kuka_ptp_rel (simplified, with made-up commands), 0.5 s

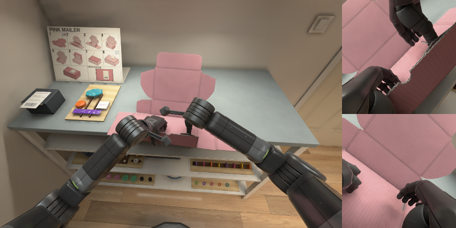R joints 50 20 -58 105 19 -97 64, 490 -59 903, 0 0 -100, 99 -12 0, 67, tips 17 7 124, 21 88 125, 4 88 125, -13 89 122, -27 87 110. L joints 26 20 -37 113 16 -77 24, 467 67 871, 13 -5 -99, -92 36 -14, 65, tips 15 -6 124, 21 -86 125, 4 -85 124, -12 -81 122, -28 -83 109. Torso joints 317. Base. Head 2 45. Camera 81 5 1410, 69 2 -72, 4 -100 0

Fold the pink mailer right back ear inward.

R: PTP_REL {A1 -5.50, A2 21.62, A3 6.24, A4 7.44, A5 11.25, A6 20.94, A7 -15.95}
R: GRIP(74.8)
R: SET_thumb({thumb_x -1.8, thumb_y -1.6, thumb_z 0.1})
R: SET_index({index_x 0.0, index_y 3.9, index_z 0.0})
R: SET_middle({middle_x 0.0, middle_y 3.7, middle_z 0.0})
R: SET_ring({ring_x 0.0, ring_y 4.5, ring_z 0.0})
R: SET_little({little_x 0.0, little_y 3.1, little_z -0.8})
L: PTP_REL {A1 -0.04, A2 0.04, A3 0.03, A4 -0.01, A5 0.03, A6 0.06, A7 -0.01}
L: GRIP(63.1)
